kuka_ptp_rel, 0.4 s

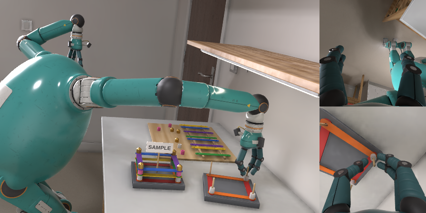R joints 111 102 -95 63 110 -81 -15, 484 -643 62, 4 -1 -100, 100 -1 4, 19, tips 0 -19 145, 12 18 147, -12 18 146. L joints 140 127 -69 130 -52 116 -48, 264 390 236, 0 -1 -100, 0 -100 1, 126, tips 0 75 145, 12 -74 147, -12 -74 147. Torso joints 353. Base. Camera -433 -1338 537, 58 78 -25, 82 -57 11

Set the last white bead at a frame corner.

R: PTP_REL {A1 4.23, A2 2.60, A3 4.49, A4 8.38, A5 -4.11, A6 -6.23, A7 7.99}
R: GRIP(19.5)
